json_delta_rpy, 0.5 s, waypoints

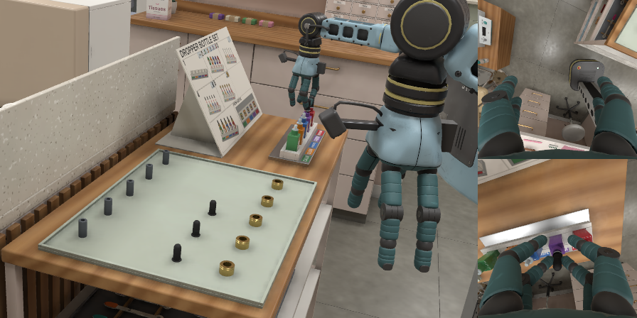R 246 -698 974, 0 0 -100, -56 -83 0, 29, tips 19 -22 131, 19 23 131, -19 13 131, -19 -13 131. L 357 403 1162, 0 0 -100, 0 -100 0, 112, tips 19 66 131, 19 -66 131, -19 -66 131, -19 66 131. Base. Camera 585 973 1459, -10 -92 -38, -99 6 10

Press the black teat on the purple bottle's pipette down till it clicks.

{"right": {"position": {"x": 0.2, "y": 0.0, "z": 3.7}, "rotation": {"roll": 0.0, "pitch": 0.1, "yaw": 0.0}, "thumb": {"thumb_x": 0.0, "thumb_y": -0.1, "thumb_z": 0.0}, "index": {"index_x": 0.0, "index_y": 0.1, "index_z": -0.1}, "middle": {"middle_x": 0.0, "middle_y": -7.2, "middle_z": -2.8}, "ring": {"ring_x": 0.0, "ring_y": 7.7, "ring_z": -2.8}}, "left": {"position": {"x": 0.1, "y": 0.1, "z": -0.1}}, "base": {"forward": 0.0, "left": 0.1, "turn_left": 0.0}}
